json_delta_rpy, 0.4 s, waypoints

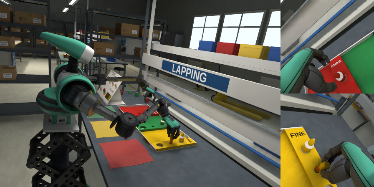R 604 -312 928, 3 -3 -100, 51 -86 4, 14, tips 15 29 124, 24 58 126, 6 58 125, -10 43 56, -22 42 50. L 688 181 981, 0 0 -100, -100 0 0, 54, tips 15 -12 125, 24 -81 126, 6 -81 125, -10 -40 66, -21 -39 60. Base. Camera -85 -1187 1491, 43 86 -27, 90 -41 11

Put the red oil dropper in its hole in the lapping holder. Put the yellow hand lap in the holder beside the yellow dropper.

{"right": {"position": {"x": 0.8, "y": -0.1, "z": -4.8}, "grip": 0.00, "thumb": {"thumb_x": 1.6, "thumb_y": 11.0, "thumb_z": -3.0}, "index": {"index_x": -1.7, "index_y": -8.3, "index_z": -2.7}, "middle": {"middle_x": -0.1, "middle_y": -3.0, "middle_z": -1.2}, "ring": {"ring_x": -0.2, "ring_y": 0.3, "ring_z": -0.1}, "little": {"little_x": 0.8, "little_y": -0.8, "little_z": 0.6}}, "left": {"position": {"x": -0.1, "y": 0.1, "z": 0.1}, "thumb": {"thumb_x": 0.1, "thumb_y": 0.7, "thumb_z": 0.0}, "index": {"index_x": 0.0, "index_y": -0.2, "index_z": 0.0}, "middle": {"middle_x": 0.0, "middle_y": -0.1, "middle_z": 0.0}, "ring": {"ring_x": 0.0, "ring_y": 0.0, "ring_z": -0.1}, "little": {"little_x": 0.2, "little_y": 0.0, "little_z": 0.1}}, "base": {"forward": -0.1, "left": 0.1, "turn_left": 0.0}}
